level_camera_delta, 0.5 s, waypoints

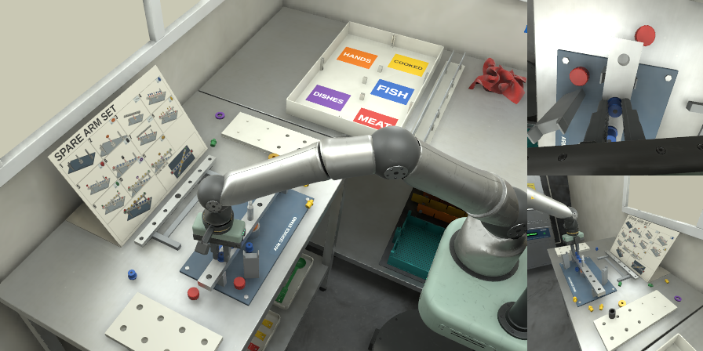R -97 1013 687, 0 100 0, -97 0 23, 16. Camera 1089, 0 73 68, 100 0 0

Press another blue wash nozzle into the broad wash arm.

R500498501500500500515
